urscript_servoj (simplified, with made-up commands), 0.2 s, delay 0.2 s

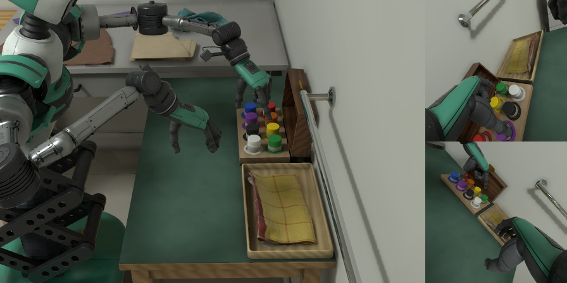R joints 106 80 -74 126 -101 71 -147, 506 -251 163, 0 0 -100, 97 25 0, 63, tips 15 8 124, 21 86 125, 4 86 125, -13 87 122, -27 89 109. L joints 101 22 -77 75 78 -58 9, 666 -28 119, 4 -7 -100, -72 69 -8, 68, tips 15 9 124, 15 -104 124, 6 -44 75, -10 -40 66, -22 -39 59. Torso joints 132. Base. Camera 560 -1279 898, -1 82 -58, 100 -1 -2
right: servoj([1.8439, 1.3944, -1.2913, 2.1942, -1.7605, 1.2437, -2.5621])
right: rq_move(88)
right: set_thumb([0.015, 0.008, 0.124])
right: set_index([0.021, 0.086, 0.125])
right: set_middle([0.004, 0.086, 0.125])
right: set_ring([-0.013, 0.087, 0.122])
right: set_little([-0.027, 0.089, 0.109])
left: servoj([1.7651, 0.3923, -1.3470, 1.3140, 1.3634, -1.0115, 0.1591])
left: rq_move(74)
left: set_thumb([0.015, 0.009, 0.124])
left: set_index([0.015, -0.104, 0.124])
left: set_middle([0.006, -0.044, 0.075])
left: set_ring([-0.010, -0.040, 0.066])
left: set_little([-0.022, -0.039, 0.059])
set_torso([0.132])
set_base([0.000, 0.000, 0.0000])

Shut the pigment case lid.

left: servoj([1.7673, 0.4444, -1.3098, 1.3704, 1.3254, -0.9809, 0.3089])
left: rq_move(93)
left: set_thumb([0.015, 0.005, 0.125])
left: set_index([0.015, -0.099, 0.125])
left: set_middle([0.006, -0.044, 0.074])
left: set_little([-0.021, -0.039, 0.059])
set_base([0.000, 0.000, 0.0003])
